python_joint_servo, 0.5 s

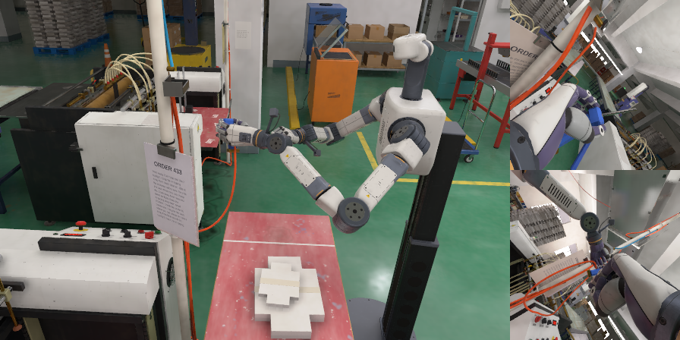R joints 46 20 -60 110 -1 -19 20, 551 134 1309, 74 55 -39, -5 62 78, 0, tips 21 44 80, 18 47 124, 6 44 74, -10 40 66, -22 39 60. L joints 45 47 -25 103 35 -32 112, 695 239 1451, 59 -81 1, -81 -59 -6, 34, tips 15 -21 124, 21 -69 126, 4 -71 126, -12 -64 122, -28 -88 110. Torso joints 926. Base. Camera 368 1502 1957, 16 -87 -47, -98 -19 2
right.servo_j([0.799, 0.358, -1.048, 1.921, -0.014, -0.337, 0.349])
right.gripper.move(0.000)
right.move_thumb(0.021, 0.044, 0.080)
right.move_index(0.018, 0.047, 0.124)
right.move_middle(0.006, 0.044, 0.074)
right.move_ring(-0.010, 0.040, 0.066)
right.move_little(-0.022, 0.039, 0.060)
left.servo_j([0.782, 0.818, -0.438, 1.805, 0.609, -0.560, 1.954])
left.gripper.move(0.034)
left.move_thumb(0.015, -0.021, 0.124)
left.move_index(0.021, -0.069, 0.126)
left.move_middle(0.004, -0.071, 0.126)
left.move_ring(-0.012, -0.064, 0.122)
left.move_little(-0.028, -0.088, 0.110)
torso.move(0.926)
base.move(0.000, 0.000, 0.000)

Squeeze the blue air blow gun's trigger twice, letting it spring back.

right.servo_j([0.801, 0.357, -1.048, 1.922, -0.013, -0.339, 0.349])
right.move_index(0.018, 0.048, 0.125)
right.move_middle(0.006, 0.044, 0.075)
left.servo_j([0.646, 0.878, -0.596, 1.834, 0.906, -0.297, 1.846])
left.gripper.move(0.020)
left.move_thumb(0.018, -0.054, 0.113)
left.move_index(0.020, -0.050, 0.120)
left.move_middle(0.004, -0.059, 0.122)
left.move_ring(-0.012, -0.061, 0.121)
left.move_little(-0.028, -0.089, 0.110)
